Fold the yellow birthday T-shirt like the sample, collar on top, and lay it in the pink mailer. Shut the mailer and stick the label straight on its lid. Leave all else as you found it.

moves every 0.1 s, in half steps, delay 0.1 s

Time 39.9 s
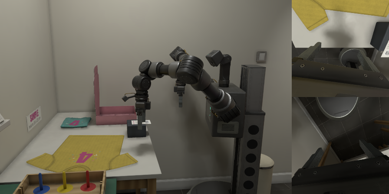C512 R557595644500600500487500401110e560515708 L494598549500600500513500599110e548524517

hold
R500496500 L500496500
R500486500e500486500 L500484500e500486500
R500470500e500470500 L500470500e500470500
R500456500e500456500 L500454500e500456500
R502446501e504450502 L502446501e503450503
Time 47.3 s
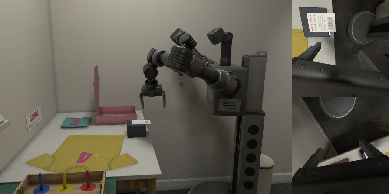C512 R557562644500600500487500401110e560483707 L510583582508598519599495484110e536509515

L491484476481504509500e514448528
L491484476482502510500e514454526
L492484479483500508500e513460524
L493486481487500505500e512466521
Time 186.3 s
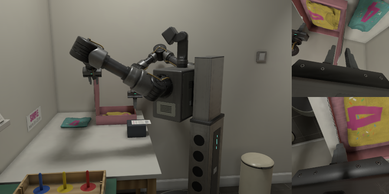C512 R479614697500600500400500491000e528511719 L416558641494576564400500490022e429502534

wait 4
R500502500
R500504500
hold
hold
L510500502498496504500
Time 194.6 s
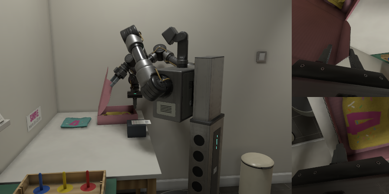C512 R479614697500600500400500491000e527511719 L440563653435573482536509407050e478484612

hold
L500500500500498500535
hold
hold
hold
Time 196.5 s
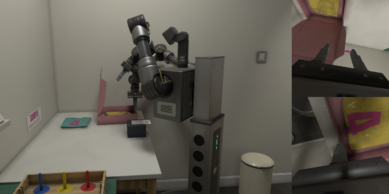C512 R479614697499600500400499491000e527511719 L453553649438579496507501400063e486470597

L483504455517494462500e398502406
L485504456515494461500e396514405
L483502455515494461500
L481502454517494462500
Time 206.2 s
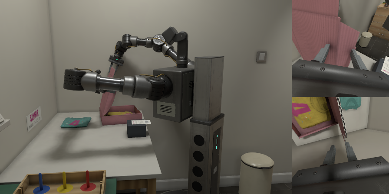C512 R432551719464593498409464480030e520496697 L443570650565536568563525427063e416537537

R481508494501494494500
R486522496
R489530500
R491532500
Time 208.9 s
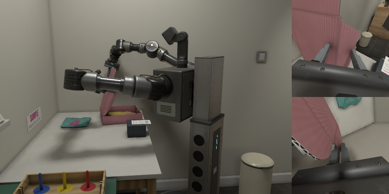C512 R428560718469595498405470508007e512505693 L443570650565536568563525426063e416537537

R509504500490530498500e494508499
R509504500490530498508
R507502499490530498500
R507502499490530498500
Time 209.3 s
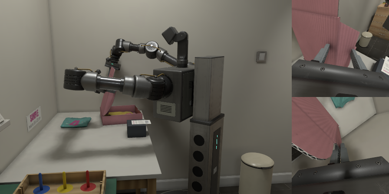C512 R430560717471596497408473529005e511506693 L443570650564536568563525427063e416537537

R507502499490532498500
R510504498490532498500
R510504498490530498500
R511504496488530497497
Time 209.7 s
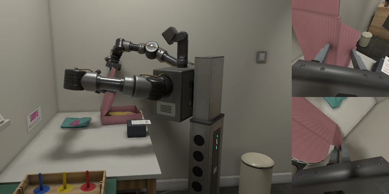C512 R431561717471596497415476547009e511506694 L443570650565536567563525426063e416537537

R509504495488530497506
R509504495487530499500e510498516
R507504494484528502500e518496528
R507504494483528503500
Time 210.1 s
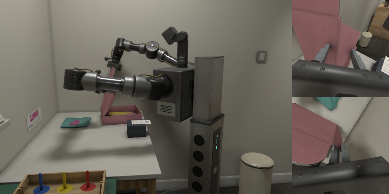C512 R433561716471596495428481566009e513506697 L443570650565536568563525426063e416537537

R507504494483528503500
R507504494483528503500e530498544
R506504492482528505500
R506504492484528506500
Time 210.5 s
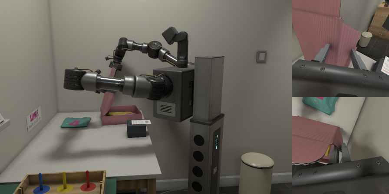C512 R435562715467594491442487581009e518505705 L443570650565536567563525426063e416536537

R505502494484526506500
R502500496489518504500
hold
hold
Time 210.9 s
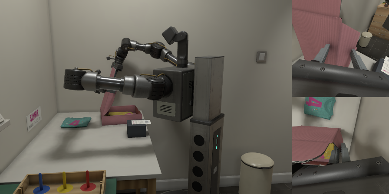C512 R435562714464593489453492588009e521506710 L443570650565536567563525426063e416537537

hold
hold
R503500497494514504500
R504500495489528506500
R506500496485532509500
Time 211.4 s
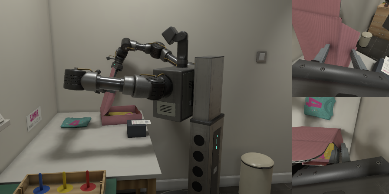C512 R436562714463592489458493590008e524507713 L443570650565536567563525426063e416536537

R504500495486528511500
R504500495488526512500
R503500493490524513500
R503498493490524513500
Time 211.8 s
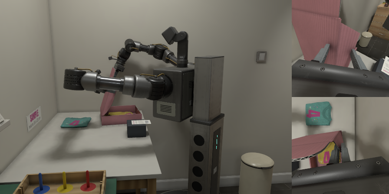C512 R437562713456589489474499596008e528510720 L443570650565536568563525427063e416536537

R503500493490524513500
R502500495490526513500
R501500494490526513500
R501500494492526514500
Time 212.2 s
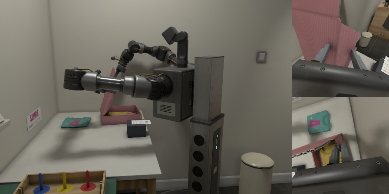C512 R437562711446584492492505600008e535515728 L443570650565536568563525427063e416536537

R501502494492526512500
R501502492492526512500
R501502492492526512500
R499502493494526513500
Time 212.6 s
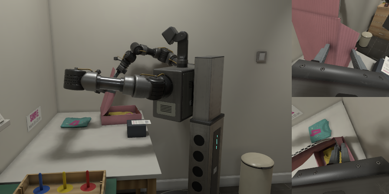C512 R437562710439579497507509599007e537517730 L443570650565536567563525426063e416536537

R499502493495524511500
R500502496497516507500
hold
hold
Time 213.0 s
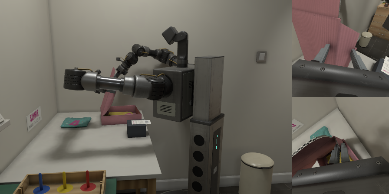C512 R438562709433574504521514597007e538519732 L443570650565536567563525426063e416536537

hold
Re502486495
Re509462489
Re515444482
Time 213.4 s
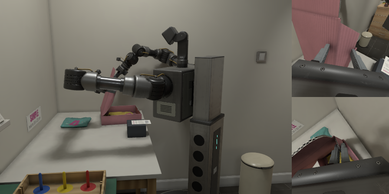C512 R438562709433574504521514597007e539516731 L443570650565536567563525426063e416537537

Re514438478
Re512440473
Re510440469
Re507442466
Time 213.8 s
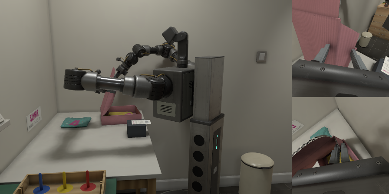C512 R438562709433574504521514597007e542504726 L443570650565536567563525426063e416537537

Re504442462
Re502446457
Re499446453
Re496450450
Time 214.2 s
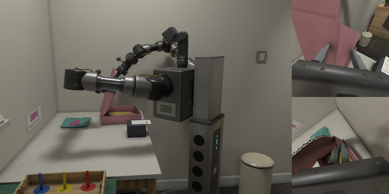C512 R438562709433574504521514597007e543495721 L443570650565536567563525426063e416537537

Re495460458
hold
hold
hold
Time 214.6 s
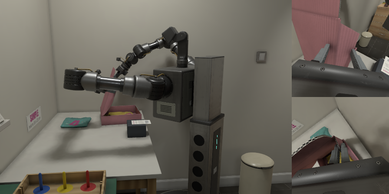C512 R437562709433574504521514597007e543488713 L443570650565536567563525426063e416537537

hold
hold
R499500502501498498500 L504488500501494487500
R501500503503494499500e502508510 L510476498504488476500
R501500503503494497500e502512514 L512470499505490478500
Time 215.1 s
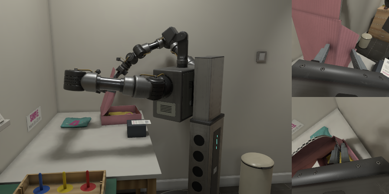C512 R438562709433574503519513597007e543488714 L444568650565530570567521429063e416539535

R501500503502494496500 L511468500502496490500
R501500503500494496500e498510510 L512466503
R501500503500494496500 L512470503
R499500502502492495500e496512509 L508480506
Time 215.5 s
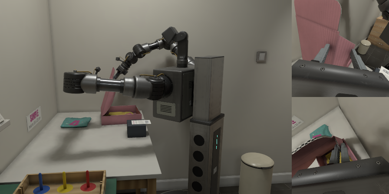C512 R438562710435576500515512598006e543490716 L446561650564527572570519431063e416539534

R500502500502490495500 L502492510
R500502500502488495500e497512507 L496498514
R500502500503488493490 L495500515
R500502500505488494500e493512506 L497500516
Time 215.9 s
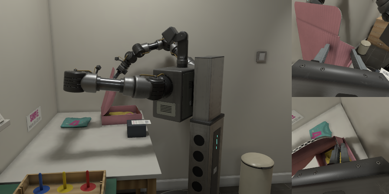C512 R438562710438579497508510599005e542492717 L446560652565527572569518430063e416538536

R500500500505488494500 L498500514
R502502501502488495505 L498500514
hold
hold
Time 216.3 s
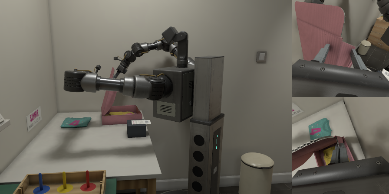C512 R438562710441580495501507600005e542493718 L446560654565526571569518430063e416538538

hold
R500500500500500500500 L500500500500500500500
hold
L500500500
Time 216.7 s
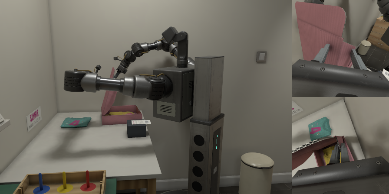C512 R438562710441581495501507600005e542494718 L446560655565526571569518430063e415538538

hold
hold
L499500506
L498500514500500500500
L497498521500502500500
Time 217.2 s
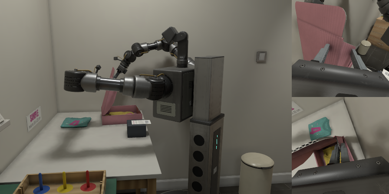C512 R438562710441581495501507600006e542494718 L446560655565527571569518430064e415538539

L497498521
L497498521
L498500519501500498500
L498500514
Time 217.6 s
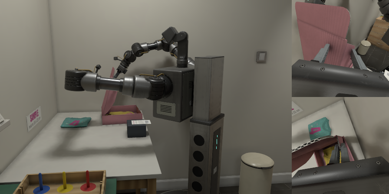C512 R438562711441581495501507600006e542494718 L445560658566527570568518429064e415538542

hold
hold
hold
R512506497e508506512 L505502502499500506500
R524510495498502499500e518514523 L513506501500502511500
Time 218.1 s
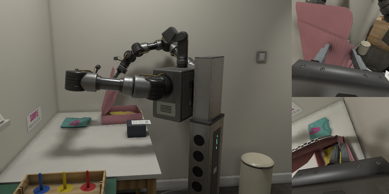C512 R438562711441581495501507600006e542494719 L445560659566526570568518429064e415538544

R530514496497502501500 L518510499498502514500
R528514495498502504500 L518512499498502514500
R525516494498504505500 L514512498498504514500
R522516490498504505500 L515514496499504513500
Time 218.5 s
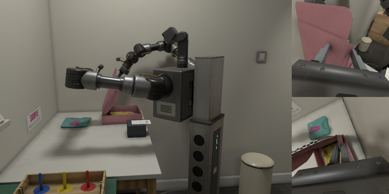C512 R443564710439579496503507600006e547496723 L449562659565533568564523427064e415535545

R522518490496502505500 L515516496499504513500
R522518490496502505500 L514516498498502514500
R522518490495502506500 L514516498498502514500
R523518488497502507500 L514516498500502515500
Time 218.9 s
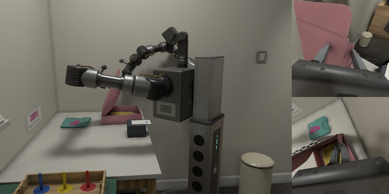C512 R447567710436577497505509599006e550497726 L451564658564539566560527425064e416533545

R523520488498502505500 L512516497500504515500
R521520488498502505500 L513516495500504515500
R518520489496502505500 L513518495499504513500
R518520489496502505500 L513518495499502513500
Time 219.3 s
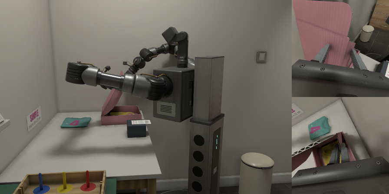C512 R452571708432574497508511599006e555500731 L454568657562546564555532423064e416529546

R518520489498502505500 L513518495500504515500
R519520487498502505500 L511518494500504515500
R513514491 L508514497
hold
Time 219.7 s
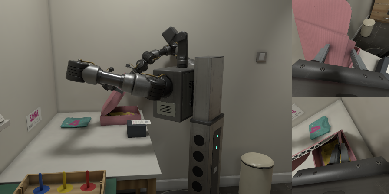C512 R455574707430571497509512599006e557502733 L457571656559552562550536421064e417527547

hold
hold
R497500497499500502500
R496500498 L496500505 B498500500
R493500501 L492500507e502492505 B496500500
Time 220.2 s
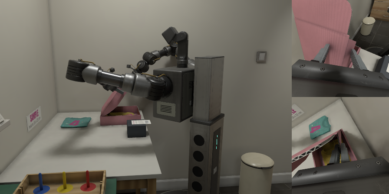C512 R456575706429571497509513599006e557503733 L457572656559553561549537421063e417527547

R489500504 L490500508 B495500500
R487500505 L489500510 B494500500
R485500509 L485500513 B491500500
R482500510 L482500516 B490500500
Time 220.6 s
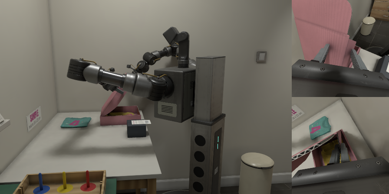C512 R456575706429571497509513599006e559504731 L457572656559553561549536421064e419526547

R480498511 L481500518 B488500500
R477498512 L478500519 B487500500
R476498515e485500495 L476500520 B486500500
R475498517 L475500522 B485500500
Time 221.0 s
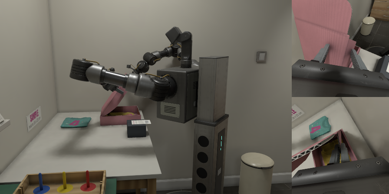C512 R456575706429571497509513599006e560505729 L457572655559553561549536421064e422526547

R472498518 L474500523 B485500500
R472500518 L474502523 B484500500
R471500520 L471500524 B483500500
R471500520 L471502524 B483500499
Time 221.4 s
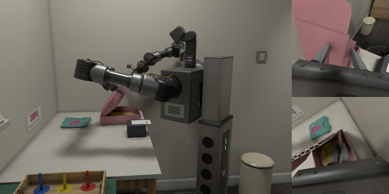C512 R456575706429571497509513599006e562506724 L457571656559553561549536421064e427527547

R470498517 L472500523 B483500499
R470498517 L472500523 B484500500
R472498518 L472502523 B484500500
R472498518 L472502523 B485500500
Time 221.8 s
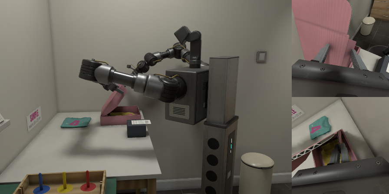C512 R456575706429571497510513599006e564508719 L457571656559553561549536421064e433527547

R473500516 L475502522 B485500500
R476500515 L478502521 B486500500
R478500514 L478502519 B488500500
R479498512 L481500518 B489500500
